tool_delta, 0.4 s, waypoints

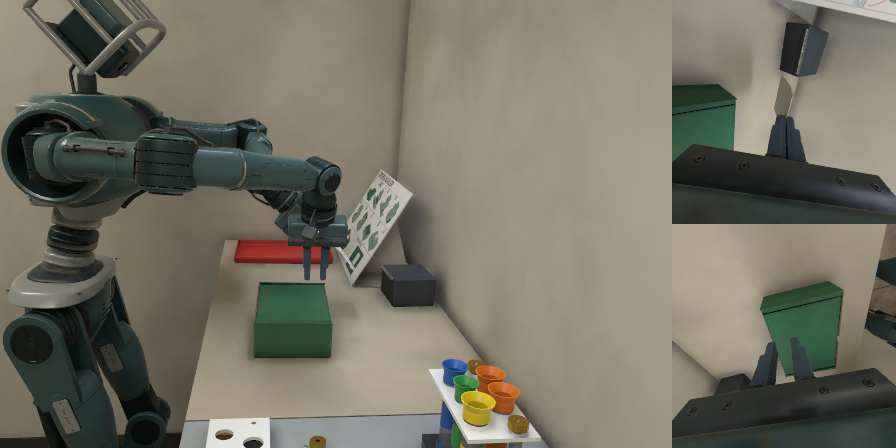R -23 376 1083, -2 97 24, -100 1 -9, 20. L -2 367 1313, 76 65 -1, 65 -76 7, 0. Base. Camera 1403, 1 24 97, 100 -5 0

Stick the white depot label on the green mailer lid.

R500500500 L401453458500500501501 B500500500
